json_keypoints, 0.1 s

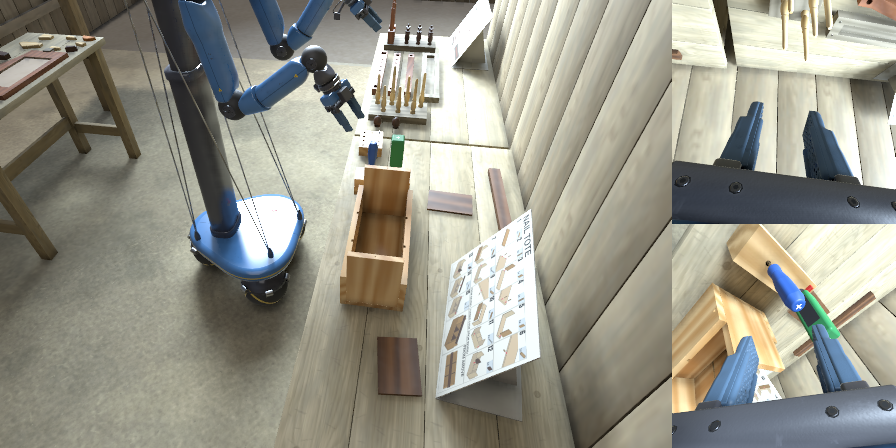R 524 -221 279, 54 -2 -84, 46 84 28, 53. L 538 300 392, 69 13 -71, -6 99 12, 40. Base. Camera 675 -1414 993, -12 71 -69, 99 17 -1
{"right": {"points": [459.4, -218.8, 380.4, 506.9, -251.8, 269.1, 540.9, -190.2, 289.4]}, "left": {"points": [454.8, 284.9, 477.3, 536.4, 330.2, 396.2, 539.9, 270.5, 388.7]}, "base": [0.0, 0.0, 0.000]}

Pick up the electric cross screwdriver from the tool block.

{"right": {"points": [525.2, -212.7, 384.9, 562.1, -257.5, 268.6, 593.9, -164.3, 285.7]}, "left": {"points": [455.8, 285.0, 476.9, 537.4, 330.3, 395.6, 540.8, 270.6, 388.2]}, "base": [0.3, -0.1, 0.000]}
